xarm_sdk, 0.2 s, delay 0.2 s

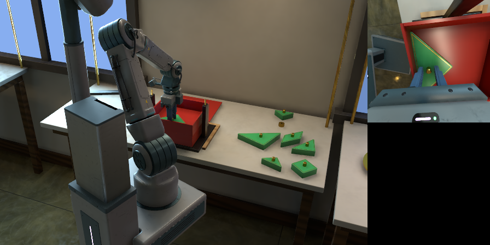R 413 246 115, 0 -1 -100, 95 31 -1, 28. Base. Camera -669 -735 939, 66 56 -50, 65 -76 0
arm.set_servo_cartesian([412.6, 245.8, 115.1, -179.7, 0.2, 107.9])
arm.set_gripper_position(217)
base.move(0.0, 0.0, 0.0)

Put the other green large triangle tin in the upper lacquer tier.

arm.set_servo_cartesian([417.7, 221.7, 156.4, -179.7, 0.2, 106.7])
base.move(-0.1, 0.0, 0.0)
